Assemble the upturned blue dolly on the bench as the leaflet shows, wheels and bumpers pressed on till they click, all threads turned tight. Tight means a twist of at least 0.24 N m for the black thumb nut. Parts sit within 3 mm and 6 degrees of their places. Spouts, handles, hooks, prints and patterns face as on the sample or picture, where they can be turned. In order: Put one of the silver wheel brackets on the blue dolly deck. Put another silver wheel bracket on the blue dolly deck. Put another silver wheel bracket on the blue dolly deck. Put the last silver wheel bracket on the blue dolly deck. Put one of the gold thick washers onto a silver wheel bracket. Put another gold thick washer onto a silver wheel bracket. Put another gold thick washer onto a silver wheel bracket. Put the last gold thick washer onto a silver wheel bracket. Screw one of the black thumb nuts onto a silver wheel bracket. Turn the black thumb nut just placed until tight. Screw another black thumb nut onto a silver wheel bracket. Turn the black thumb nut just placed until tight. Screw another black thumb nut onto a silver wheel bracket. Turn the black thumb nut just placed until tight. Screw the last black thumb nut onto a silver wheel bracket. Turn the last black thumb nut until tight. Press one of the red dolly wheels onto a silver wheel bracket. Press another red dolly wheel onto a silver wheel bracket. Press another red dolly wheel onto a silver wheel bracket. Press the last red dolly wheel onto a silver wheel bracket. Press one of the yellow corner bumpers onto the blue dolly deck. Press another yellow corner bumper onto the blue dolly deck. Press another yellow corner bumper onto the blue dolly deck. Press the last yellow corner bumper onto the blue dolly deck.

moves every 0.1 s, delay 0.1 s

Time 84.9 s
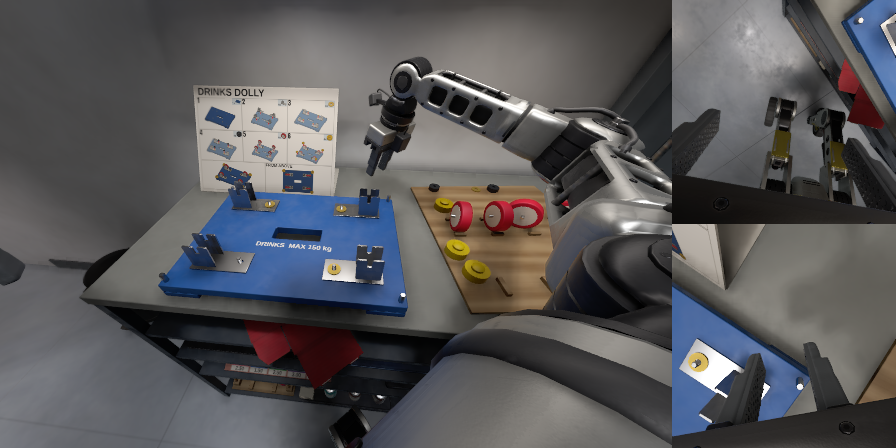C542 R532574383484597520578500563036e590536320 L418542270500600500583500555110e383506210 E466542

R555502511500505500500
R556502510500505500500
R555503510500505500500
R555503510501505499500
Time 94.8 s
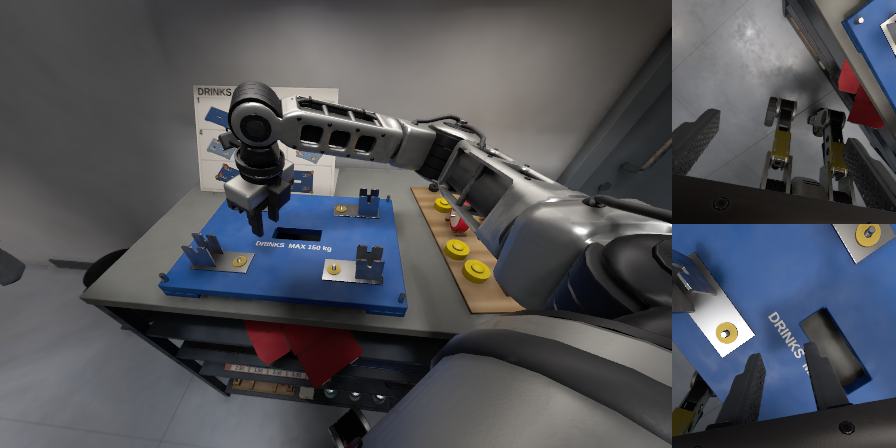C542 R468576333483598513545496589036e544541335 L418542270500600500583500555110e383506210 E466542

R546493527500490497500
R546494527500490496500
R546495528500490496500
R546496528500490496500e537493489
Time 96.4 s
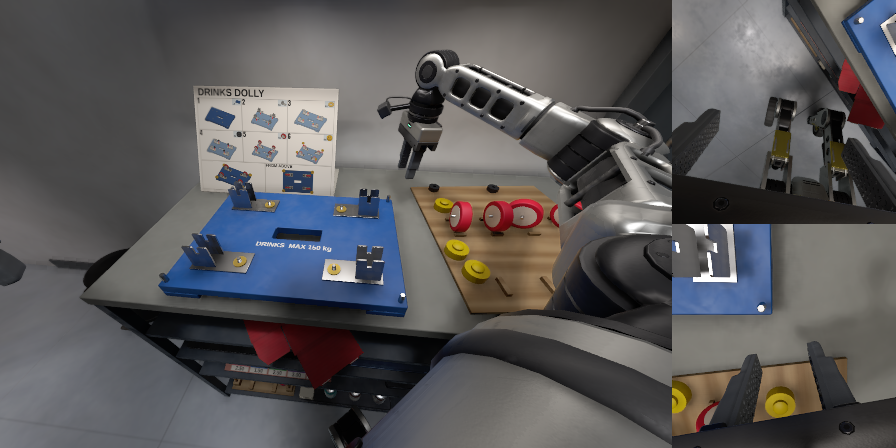C542 R550574381495600503483496599042e590536320 L418542270500600500583500555110e383506210 E466542

R546508528500489497500e496497504
R545509527499490497500
R542514526499490497500
R538520524500490497500
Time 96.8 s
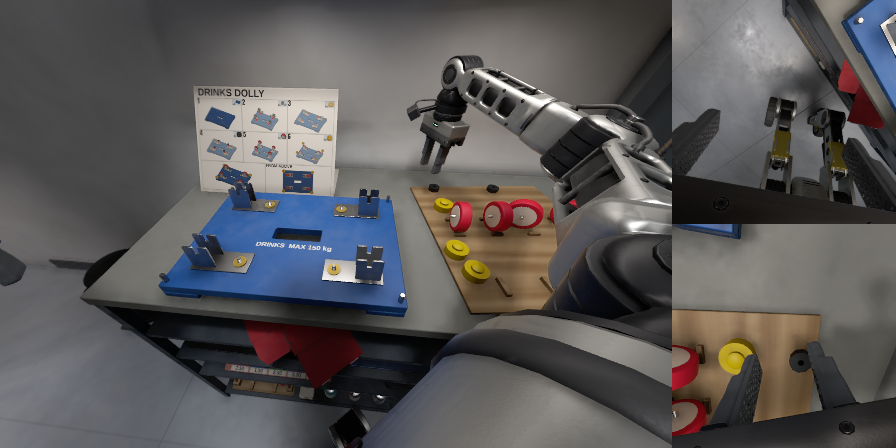C542 R569578392498600500469499595042e586535323 L418542270500600500583500555110e383506210 E466542

R525524516500491498500
R511524508500493498500
R502517503
hold
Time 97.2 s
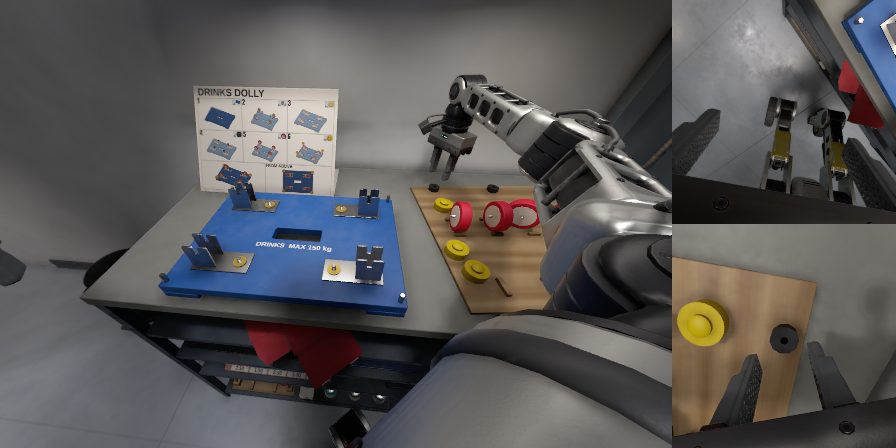C542 R576587396500600500459500591042e582538325 L418542270500600500583500555110e383506210 E466542

hold
R500499500500500500500
hold
R499501500
R499509500
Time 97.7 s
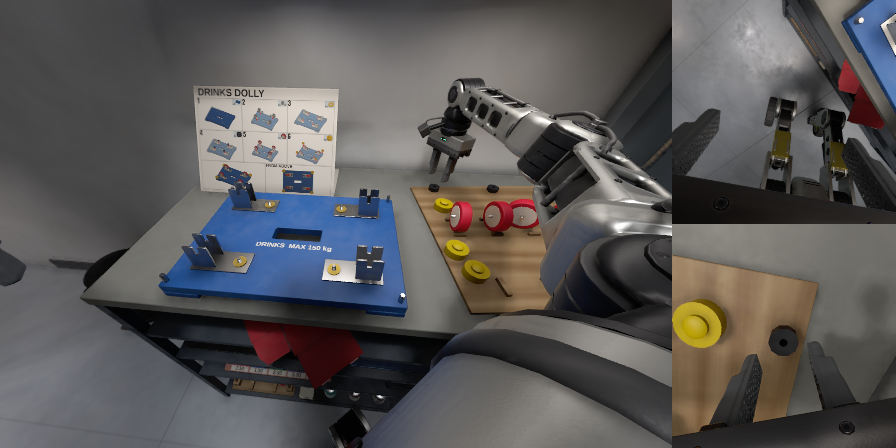C542 R576587397500600500459500591042e582538325 L418542270500600500583500555110e383506210 E466542

R500519499
R500524499
R500522500
R500514500
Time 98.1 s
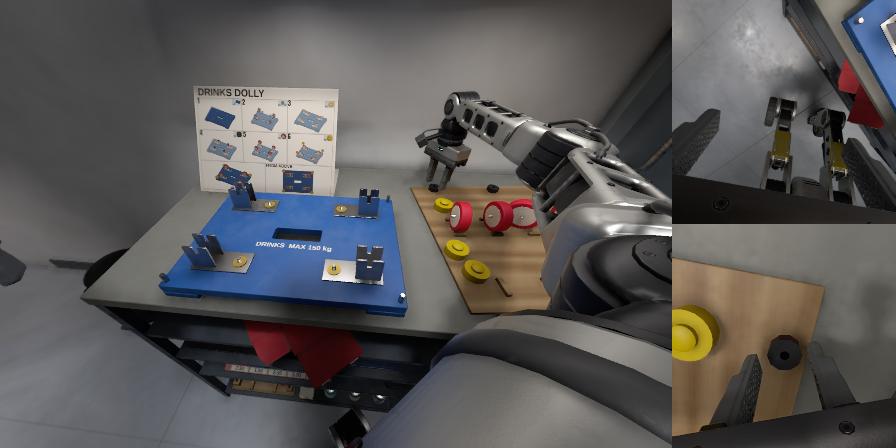C542 R576596396500600500459500591042e583541324 L418542270500600500583500555110e383506210 E466542

R500505500
hold
R500500500500500500460
R500500500500500500460
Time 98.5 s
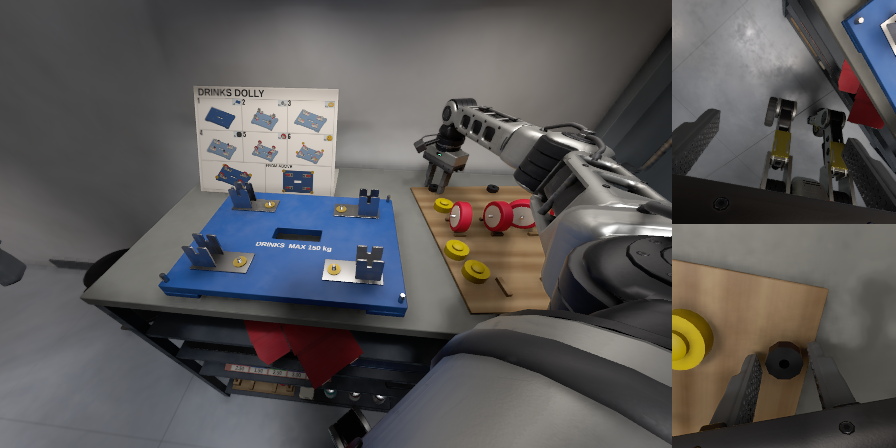C542 R576597396500600500459500591039e583541324 L418542270500600500583500555110e383506210 E466542

R500500500500500500490
R500500500500500500490
R500500500500500500490
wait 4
R499487499500498500500
R495474497500494500500
R484465490500489500500
